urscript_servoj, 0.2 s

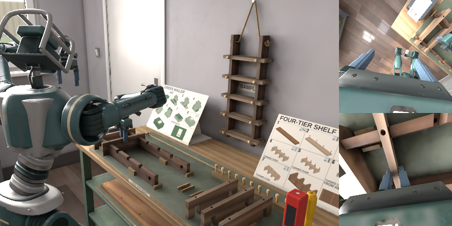R joints 97 18 -107 90 -84 75 94, 470 -44 74, 1 -1 -100, -40 -91 0, 20. L joints 148 46 -124 98 -52 98 -138, 408 254 356, 0 0 -100, 0 -100 0, 110. Torso joints 350. Base. Camera -692 -939 643, 84 46 -28, 48 -88 0
servoj([1.6971, 0.3185, -1.8741, 1.5692, -1.4583, 1.3141, 1.6354]) # right
rq_move(209) # right
servoj([2.5907, 0.8059, -2.1677, 1.7079, -0.9031, 1.7020, -2.4045]) # left
rq_move(0) # left
set_torso([0.350])
set_base([0.000, 0.000, 0.0000])

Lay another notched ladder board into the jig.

servoj([1.7023, 0.3214, -1.8732, 1.5780, -1.4622, 1.3133, 1.6414]) # right
rq_move(175) # right
servoj([2.5908, 0.8059, -2.1677, 1.7070, -0.9029, 1.7026, -2.4051]) # left
